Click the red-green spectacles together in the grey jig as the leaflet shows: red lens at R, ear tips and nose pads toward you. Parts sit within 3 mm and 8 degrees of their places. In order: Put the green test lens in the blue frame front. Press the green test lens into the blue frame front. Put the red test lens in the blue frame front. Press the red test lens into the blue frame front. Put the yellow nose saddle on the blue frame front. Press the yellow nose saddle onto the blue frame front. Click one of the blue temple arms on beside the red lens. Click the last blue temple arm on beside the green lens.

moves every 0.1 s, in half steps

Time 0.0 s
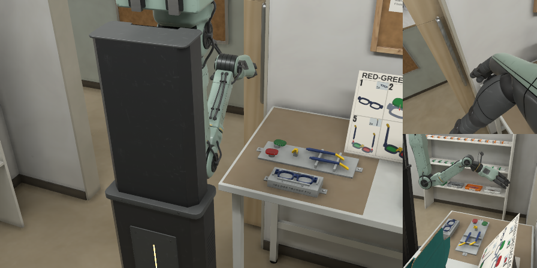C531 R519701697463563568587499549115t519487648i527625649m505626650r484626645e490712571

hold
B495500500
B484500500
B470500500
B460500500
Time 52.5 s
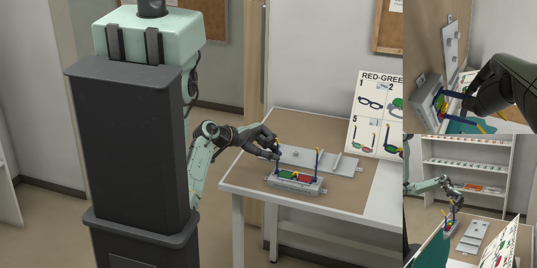C531 R552739616582550471537493593000t519545649i521570650m509554576r486552568e473732524

hold
hold
hold
R500500500497500502500
R500502500492500503500
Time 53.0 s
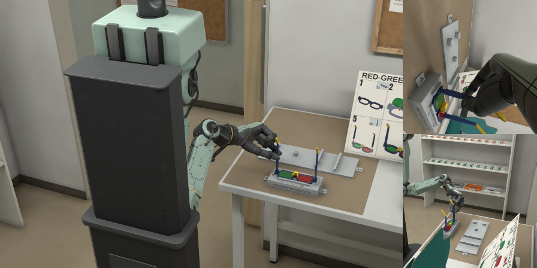C531 R552739616581550470537495593000t520545649i521570650m509554576r486552568e473732524

R500504500
R500506500
R500504500
R500502500
hold
hold
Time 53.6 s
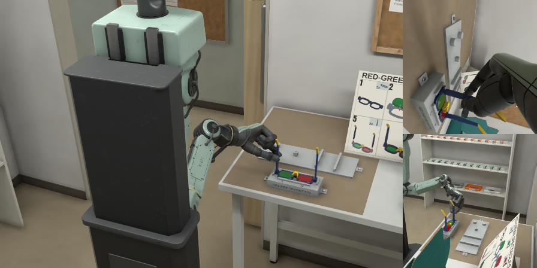C531 R552740616581550470537497593000t520545649i521570650m509554576r486552568e473732525

Rt502511497i502488496m500500501r500499501
R500502500t503522492i504478491m500499502r500499502
R500504500t505534484i507466483
R500506500t505536483i507465482r500500499
R500508500t505536483i507465482m500500499
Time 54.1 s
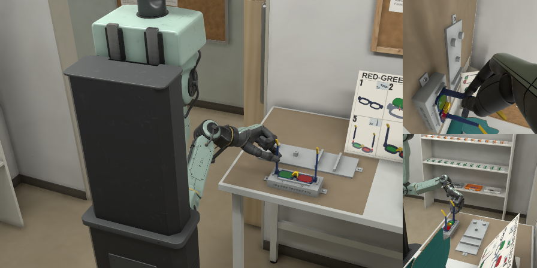C531 R552741616581550470537496593000t520547648i522569650m509553578r486551569e473732525

R500510500
R499514498m500501498
R499516498t507535483
R502520499
R502524499
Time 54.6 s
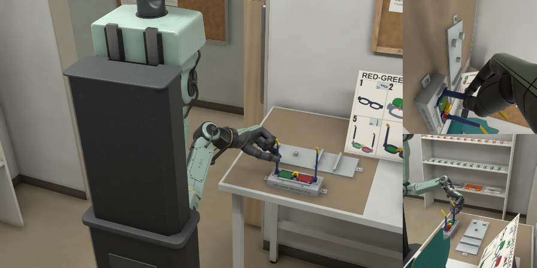C531 R552742616582549470537495593000t516547648i521570650m509554576r486551568e473732524

hold
Rt508535483r500501500
R503518498
hold
hold
R502512496
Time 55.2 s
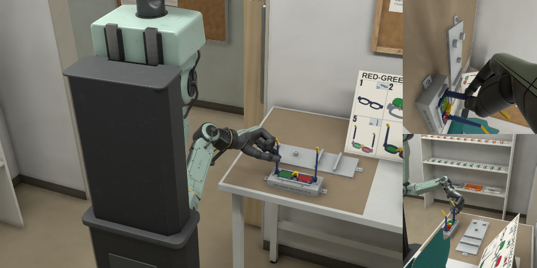C531 R552743616582549470537495593000t514548647i521570650m509554576r486552568e473732524

R502506496
R503500498
R503496498
R502496499
hold
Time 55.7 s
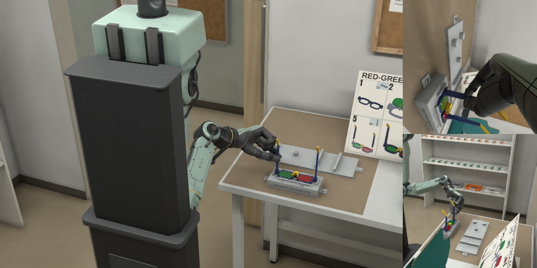C531 R552742616581550470537496593000t516548648i522570650m509554576r486552568e473732524

hold
hold
R499502498t504518493i503481493
R499504498t499500500i500499500
Rt500499500i500501500
hold
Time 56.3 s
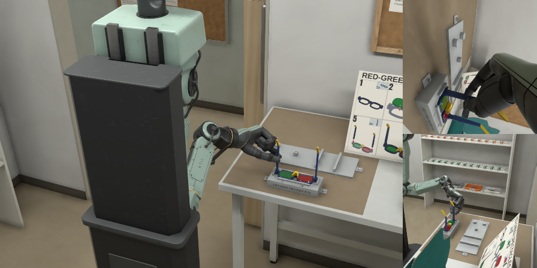C531 R552742616581550470537496593000t515546648i522571651m509554576r486552568e473732524

Rt501500499i500500499
R497500502t501500500i500500499
R483490508t501496500i499504500m500500501r500500501
R465476514t503489500i499509500m500500502r500498505
R447454520t503486500i498511500m500498508r500499506
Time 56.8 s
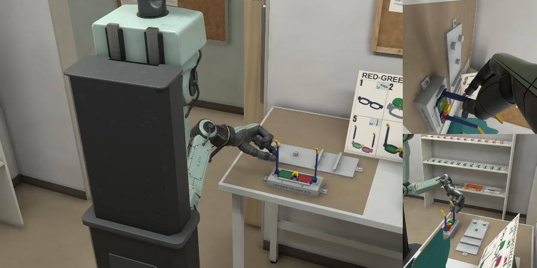C531 R548740617581550470537496593005t517541648i521576650m509554577r486551569e474732525

R438438524t502487501i498511500m500496508r500499506
R438430524t501489501i499510500m499499508r500499506
R444430522t501490500i500509500m499501505r500498505
R458444517i500505500m499502504r500498504
R471462512i500501500m500500503
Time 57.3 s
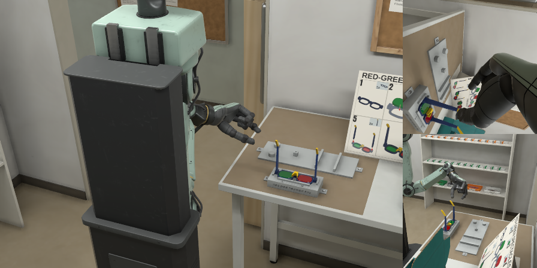C531 R534724623582550470536496593029t519524649i520591650m508552587r486549578e476733536

R486480505t500499500m500500502
hold
R500498500i500499500
hold
hold
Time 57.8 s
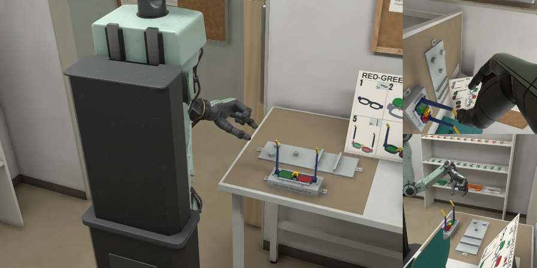C531 R531720624581550470537496593031t519521649i520591650m508552589r486548579e476733539

hold
hold
hold
hold
hold
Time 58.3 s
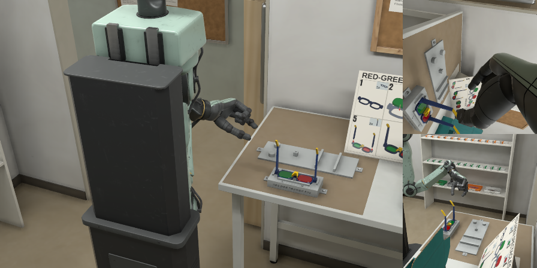C531 R531720624581550470537497593031t519521649i520591650m508552589r486548579e476733539

hold
hold
hold
hold
hold
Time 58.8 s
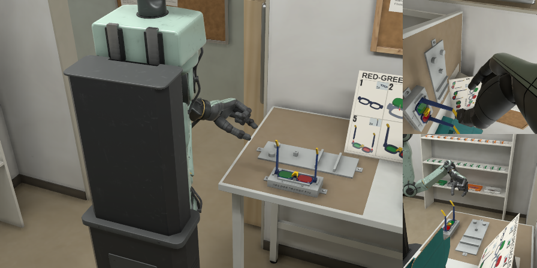C531 R531720624581550470537497593031t519521649i520591650m508552589r486548579e476733539

done
